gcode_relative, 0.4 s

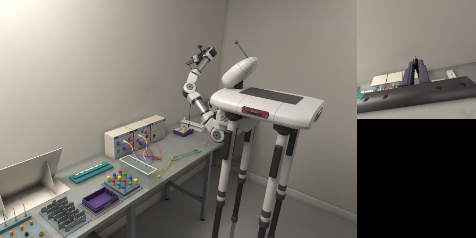R 742 -322 674, 88 -1 -47, -1 -100 -1, 11. Base. Camera -394 1360 966, 54 -76 -35, -80 -60 6

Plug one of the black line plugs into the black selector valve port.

G91 G1 X0.0 Y0.0 Z0.0 A0.0 B0.0 C0.0 S0.0
